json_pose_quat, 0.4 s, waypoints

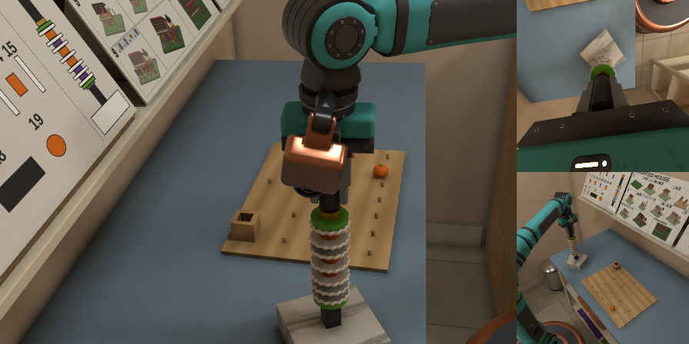R 518 298 1094, 0 0 -100, -100 -5 0, 26. Camera 423 1002 1564, 22 -83 -52, -97 -22 -7
{"arm": {"position": [0.518, 0.298, 1.094], "rotation": [0.000, 0.724, -0.689, 0.003], "gripper": 0.026}}

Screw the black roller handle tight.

{"arm": {"position": [0.517, 0.298, 1.094], "rotation": [-0.002, 0.290, -0.957, 0.002], "gripper": 0.000}}
